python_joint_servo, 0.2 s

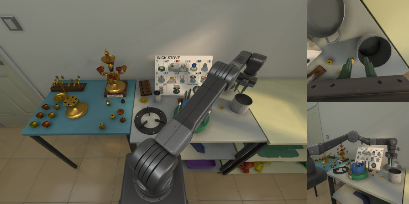R joints 42 83 10 0 87 -7, 592 -575 928, 0 0 -100, -58 -81 0, 30. Torso joints 535. Base. Head 0 48. Camera -89 -3 1575, 67 0 -75, 0 -100 0
arm.servo_j([0.740, 1.441, 0.178, -0.001, 1.520, -0.116])
arm.gripper.move(0.030)
torso.move(0.535)
base.move(0.000, 0.000, 0.000)
head.move(0.001, 0.839)

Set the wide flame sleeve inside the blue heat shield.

arm.servo_j([0.741, 1.446, 0.166, 0.000, 1.529, -0.117])
